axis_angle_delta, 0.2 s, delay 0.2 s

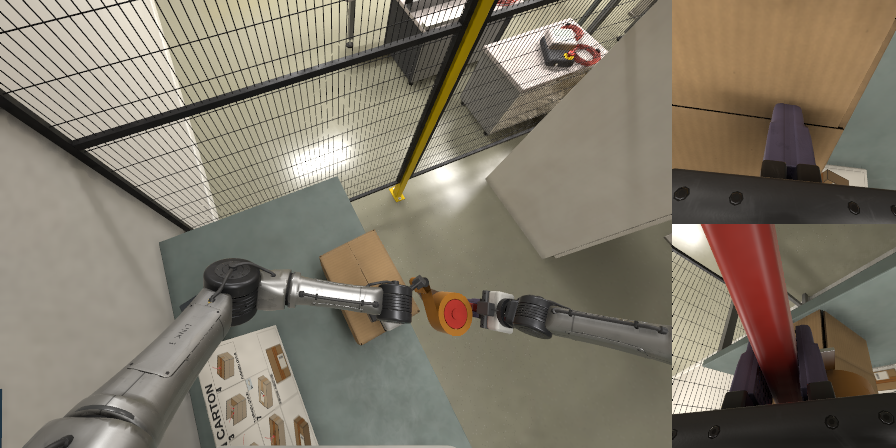R 279 -386 1029, 18 33 -93, -97 20 -12, 22. L 272 -122 1065, 0 0 -100, -90 -43 0, 0. Base. Head 0 69. Camera 216 0 1841, 36 0 -93, 0 -100 0

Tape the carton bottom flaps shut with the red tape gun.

right position: 12.0 0.0 0.6; rotation: -0.21 0.06 -0.98 29.7; gripper: 0.0
left position: -0.1 0.2 -0.5; rotation: 0.73 0.58 0.37 0.2; gripper: 0.0
base: 0.0 0.0 0.0
